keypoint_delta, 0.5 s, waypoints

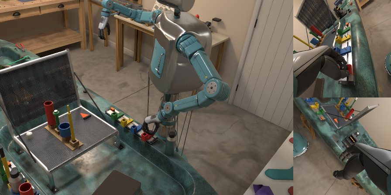R -247 758 1918, 17 95 26, -53 31 -79, 44, tips 15 17 125, 23 76 125, 7 76 126. L 90 1036 1204, 0 100 0, 97 0 -23, 20, tips 15 -28 124, 24 -62 125, 6 -65 126. Base. Camera 1066, 4 55 83, 100 -6 0

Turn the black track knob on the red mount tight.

R499500500499502496503499503t500500500i500500500m500500500 L500500500481501497518501503t500487497i499505498m500507498 B500500500
